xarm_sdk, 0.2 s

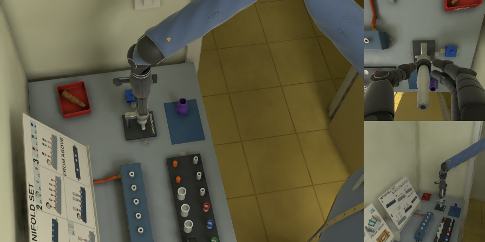R 856 -101 960, 0 0 -100, 57 -82 1, 38, tips 0 -31 176, 15 29 178, -15 29 178. Base. Camera 364 720 2558, 19 -45 -87, -88 -47 5
arm.set_servo_cartesian([856.2, -101.1, 960.2, 179.7, 0.1, 34.7])
arm.set_gripper_position(210)
arm.move_thumb(0.0, -31.1, 176.2)
arm.move_index(15.2, 29.0, 177.5)
arm.move_middle(-15.2, 29.3, 177.5)
base.move(0.0, 0.0, 0.0)

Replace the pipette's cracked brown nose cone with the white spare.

arm.set_servo_cartesian([856.2, -101.0, 960.5, 179.7, 0.1, 34.5])
arm.set_gripper_position(174)
arm.move_thumb(0.0, -27.1, 176.2)
arm.move_index(15.2, 25.0, 177.5)
arm.move_middle(-15.2, 25.3, 177.5)
